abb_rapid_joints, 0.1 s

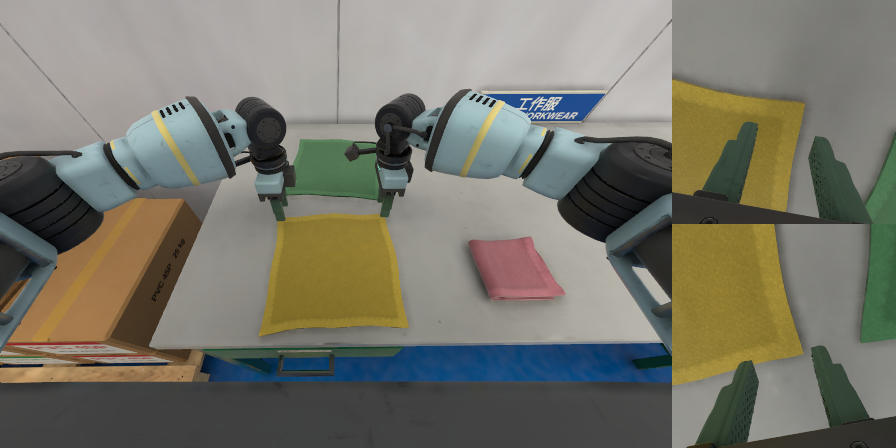R joints 116 21 -91 73 -89 90 -38, 584 -117 851, -8 -1 -100, 100 1 -8, 42. L joints 112 25 -86 79 87 -92 -35, 572 131 851, -8 0 -100, 100 2 -8, 40. Torso joints 371. Base. Head 0 52. Camera 202 0 1266, 61 0 -79, 0 -100 0
T_ROB_R: MoveAbsJ [115.7,20.5,-91.3,73.0,-89.3,89.7,-37.9], vmax, fine, tool0;
T_ROB_R: g_MoveTo 41.7;
T_ROB_L: MoveAbsJ [112.1,24.6,-85.6,78.9,86.7,-92.3,-34.8], vmax, fine, tool0;
T_ROB_L: g_MoveTo 40.5;
Set_torso [371.4];
Set_base [0.0,0.0,0.0];
Set_head [0.0,52.0];

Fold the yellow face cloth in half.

T_ROB_R: MoveAbsJ [114.4,20.0,-91.7,71.7,-89.9,88.7,-38.7], vmax, fine, tool0;
T_ROB_R: g_MoveTo 37.7;
T_ROB_L: MoveAbsJ [110.8,24.3,-85.9,78.3,86.1,-91.4,-35.2], vmax, fine, tool0;
